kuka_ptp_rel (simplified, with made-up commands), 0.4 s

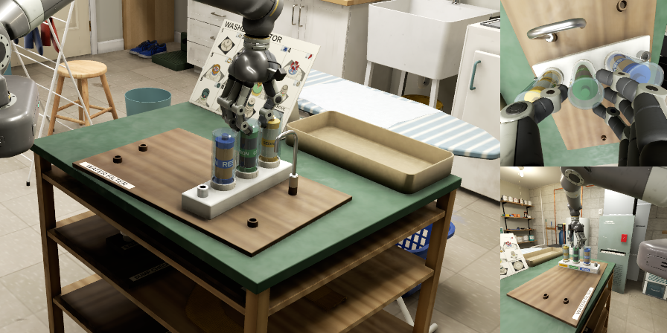R joints -58 71 -80 90 40 97 100, 640 132 191, -3 -2 -100, -93 -37 3, 53, tips 0 -35 175, 30 27 177, 0 41 178, -30 27 176. Torso joints 880. Base. Camera 280 -1326 754, 22 88 -41, 97 -22 5

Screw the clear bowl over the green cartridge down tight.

PTP_REL {A1 -0.12, A2 6.70, A3 -6.79, A4 0.17, A5 3.29, A6 9.78, A7 32.03}
GRIP(38.0)
